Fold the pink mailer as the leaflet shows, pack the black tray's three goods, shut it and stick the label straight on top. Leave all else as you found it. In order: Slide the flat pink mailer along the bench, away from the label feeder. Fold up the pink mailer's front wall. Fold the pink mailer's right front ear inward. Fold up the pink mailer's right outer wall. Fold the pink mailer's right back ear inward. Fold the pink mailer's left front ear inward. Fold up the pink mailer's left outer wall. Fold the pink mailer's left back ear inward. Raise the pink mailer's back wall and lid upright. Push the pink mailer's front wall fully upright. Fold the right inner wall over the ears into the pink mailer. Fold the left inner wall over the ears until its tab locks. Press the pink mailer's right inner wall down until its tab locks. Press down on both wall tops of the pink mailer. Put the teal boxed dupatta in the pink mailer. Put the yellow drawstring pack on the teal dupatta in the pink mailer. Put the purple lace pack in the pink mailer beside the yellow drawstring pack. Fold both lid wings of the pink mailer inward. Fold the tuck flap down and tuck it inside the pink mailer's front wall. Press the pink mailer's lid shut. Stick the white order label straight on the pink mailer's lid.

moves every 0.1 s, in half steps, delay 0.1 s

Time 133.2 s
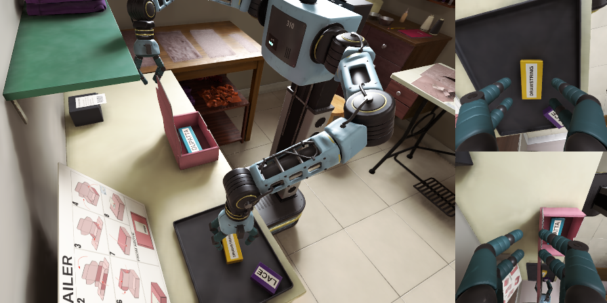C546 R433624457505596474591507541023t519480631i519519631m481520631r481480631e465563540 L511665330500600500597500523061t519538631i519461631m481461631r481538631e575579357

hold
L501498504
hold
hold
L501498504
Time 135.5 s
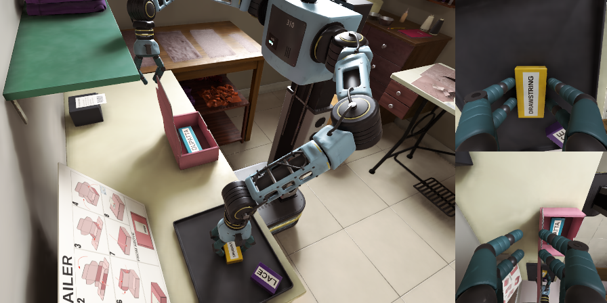C546 R433624457505596474591507541023t519480631i519519631m481520631r481480631e465563540 L511677330500600500597500523045t519531631i519470631m481470631r481530630e571583358

Lt500499500i500499500m500499500r500501500
Lt500498499i500506499m500506499r500495499
Lt500494499i500512498m500512498r500489498
Lt500491498i500517496m500517496r500484496
Li500515496m500515496
hold
Li500513497
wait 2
L501476502
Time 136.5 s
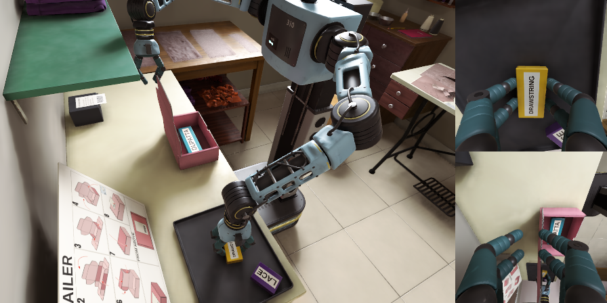C546 R433624457505596474591507541023t519480631i519519631m481520631r481480631e465563540 L511677330500600500597500523039t519528630i519473631m481473631r481528631e571583358

L501452504
L498416511500498500500
L494396526500498500500
L482408558500496500500
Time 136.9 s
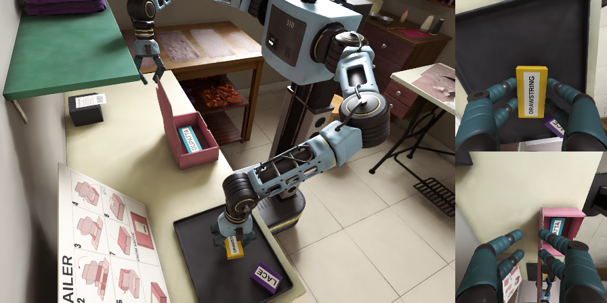C546 R433624457505596474591507541023t519480631i519519631m481520631r481480631e465563540 L511668331500600500597500523039t519528630i519473631m481473631r481528631e574581358

L471438595500494500500e503474498
L462468621500492500500e483482500
L458480633502492499500e471486503
L457486636502492499500e460492506
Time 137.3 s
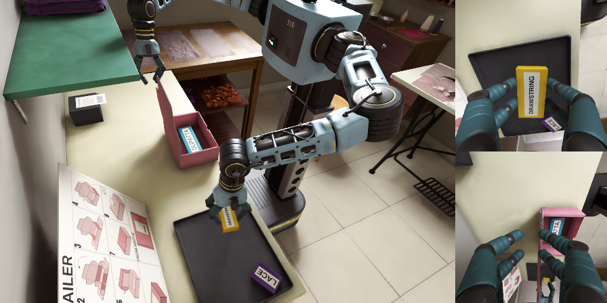C546 R433624457505596474591507541023t519480631i519519631m481520631r481480631e465563540 L506658346500600499596500527039t519528630i519473631m481473631r481528631e577576357

L459486638502494499500e452492508
L457486636501494502500e440490512
L457488636501494502500
L453490634503492501500
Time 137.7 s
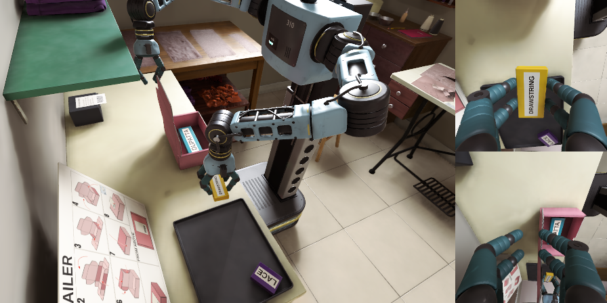C546 R433624457505596474591507541023t519480631i519519631m481520631r481480631e465563540 L498656369500600499595500531039t519528630i519473631m481473631r481528630e570574358

L451496633502492499500
L448498633502492499500
L447500631501494502500e406506543
L446500629501494502500e407506552
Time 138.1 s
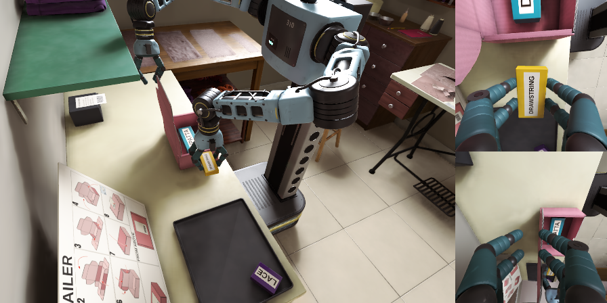C546 R433624457505596474591507541023t519480631i519519631m481520631r481480631e465563540 L489655392501600499594499535039t519528630i519473631m481473631r481528630e556574362

L446500629501494502500e409506558
L446500629501492502500e408508568
L446500629e413510579
L445500628501494502500e418512583
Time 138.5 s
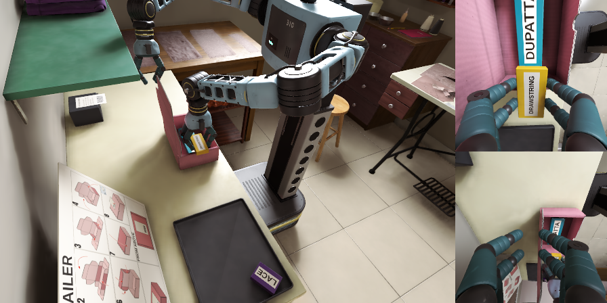C546 R433624457505596474591507541023t519480631i519519631m481520631r481480631e465563540 L479655414500600499592500539039t519528630i519473631m481473631r481528630e540575372

L446500627e421514593
L446500627
L450500622
L465500587
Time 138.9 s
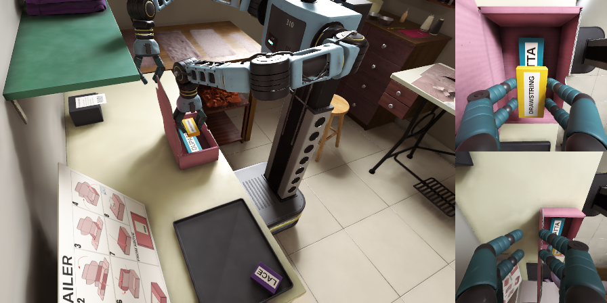C546 R432624457505596473591507541023t519480631i519519631m481520631r481480631e465563540 L469655436501600500591500541039t519528630i519473631m481473631r481528630e526576387

hold
hold
hold
hold
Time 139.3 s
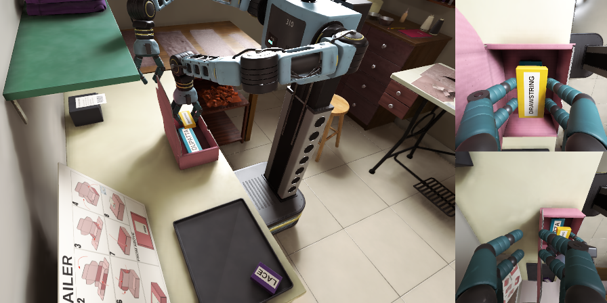C546 R432624457505596473591507541023t519480631i519519631m481520631r481480631e465563540 L465656444500600500591500541039t519528630i519473631m481473631r481528630e521579397

L502500499
hold
L503514501
L503538498
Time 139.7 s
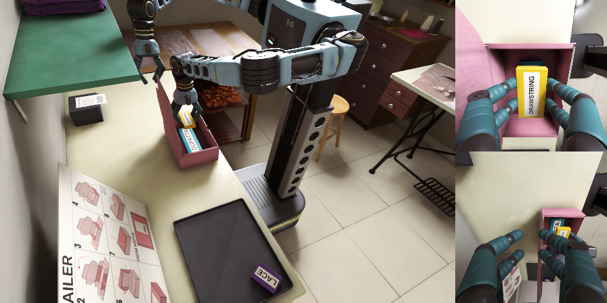C546 R432624457505596473591507541023t519480631i519519631m481520631r481480631e465563540 L465656444500600500591500541039t519528630i519473631m481473631r481528630e521579397

L503560498
L502572499
L503566501
L504552499e497524514
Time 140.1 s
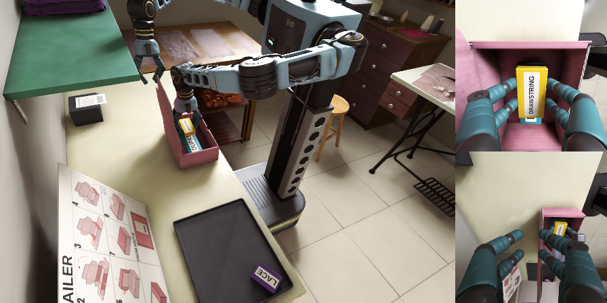C546 R432624457505596473591507541023t519480631i519519631m481520631r481480631e465563540 L465666444500600500591500541039t519528630i519473631m481473631r481528630e521584398

L504530499
hold
L502502499
hold
hold
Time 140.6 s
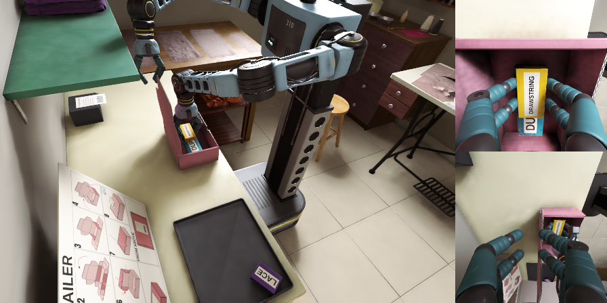C546 R433624457505596473591507541023t519480631i519519631m481520631r481480631e465563540 L465671444500600500591500541039t519528630i519473631m481473631r481528630e521587400

Lt500494499i500510498m500510498r500489498
Lt500498499i500503499m500503499r500496499
Lt500501500i500499500m500499500r500501500
Lt500503500i500497500m500497500r500503500
Lt500504500i500496500m500496500r500504500
hold
Li500497500m500497500
Li500497500m500497500
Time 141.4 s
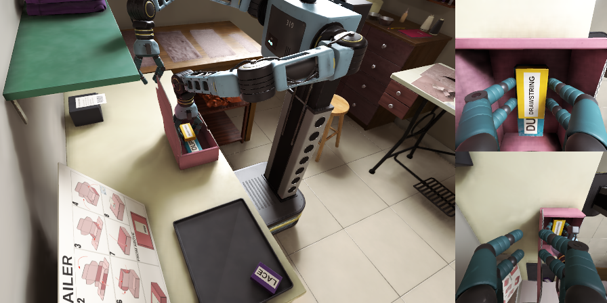C546 R432624457505596473591507541023t519480631i519519631m481520631r481480631e465563540 L465672444500600500591500541048t519533630i519469631m481468631r481532630e521587400

Lr500501500
Lt500501501
Lr500501501
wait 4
L505498497
hold
hold
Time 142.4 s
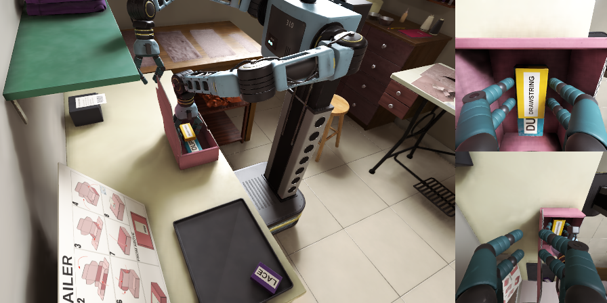C546 R432624457505596473591507541023t519480631i519519631m481520631r481480631e465563540 L465671444500600500591500541052t519534631i519466631m481466631r481534631e521587400

hold
hold
L503454498t500506500i500493501m500493501r500507500
L505412494
L516392467i500494500m500494500
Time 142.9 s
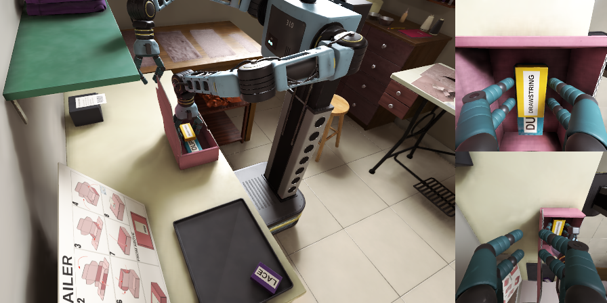C546 R432624457505596473591507541023t519480631i519519631m481520631r481480631e465563540 L466670444500600500591500541054t519535631i519465631m481465631r481535631e521586399

L532408437
L545442406501506497500e549458416
L553474386501514497500e560470410
L558494376499536498500
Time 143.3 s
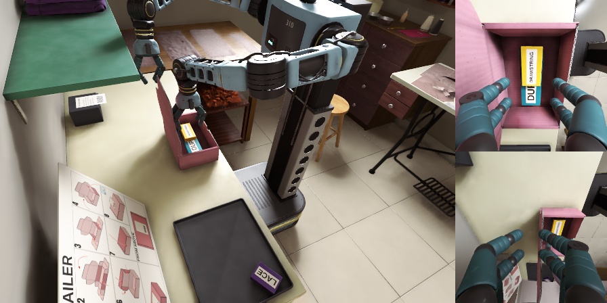C546 R433624457505596473591507541023t519480631i519519631m481520631r481480631e465563540 L469654435499600500592501540064t519540631i519460631m481459631r481540631e526577388

L559502374499558498500
L559502374499576498500
L559502374499582498500
L561502373499584498500e587494440
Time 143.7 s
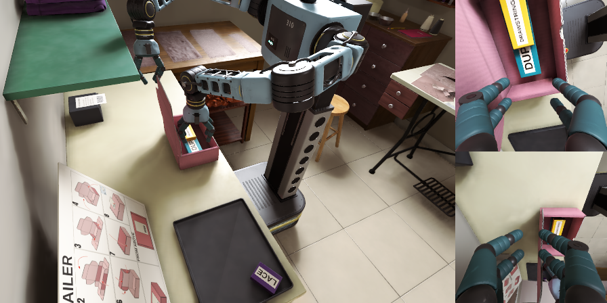C546 R433624457505596473591507541023t519480631i519519631m481520631r481480631e465563540 L479653414499600500599501512064t519540631i519459631m481459631r481540631e539574373

L561504373499584498500e586496448
L561504373499584498500e586496456
L561506376499584498500e586500463
L563508377499584498500e582504471
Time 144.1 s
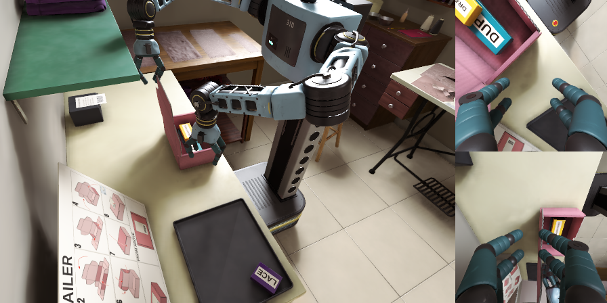C546 R433624457505596473591507541023t519480631i519519631m481520631r481480631e465563540 L489654392499600500593501463064t519540631i519459631m481459631r481541631e555573363

L564512378500582500500e581506476
L566514380500582500500e577508481
L566516380500582500500e571506487
L567516382497584499500
